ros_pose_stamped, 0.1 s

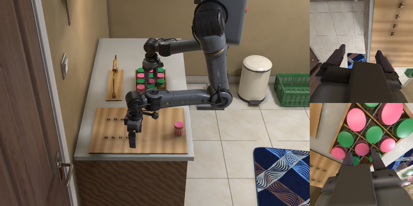R 362 -219 949, 0 0 -100, -52 -85 0, 56. L 311 344 1010, 0 0 -100, 0 -100 0, 94. Base. Camera -41 1628 2253, 16 -77 -62, -98 -21 1
right_pose: {position: {x: 0.3622, y: -0.2190, z: 0.9486}, orientation: {x: -0.963, y: 0.271, z: -0.001, w: 0.000}}
right_gripper: {position: 0.0560}
left_pose: {position: {x: 0.3106, y: 0.3441, z: 1.0104}, orientation: {x: 1.000, y: 0.000, z: 0.000, w: 0.000}}
left_gripper: {position: 0.0940}
base: {forward: 0.0000, left: 0.0000, turn_left: 0.000}

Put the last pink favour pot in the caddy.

right_pose: {position: {x: 0.3425, y: -0.1884, z: 0.9716}, orientation: {x: -0.968, y: 0.249, z: -0.001, w: 0.000}}
right_gripper: {position: 0.0590}
left_pose: {position: {x: 0.3102, y: 0.3442, z: 1.0107}, orientation: {x: 1.000, y: 0.000, z: 0.000, w: 0.000}}
base: {forward: 0.0000, left: 0.0002, turn_left: 0.000}
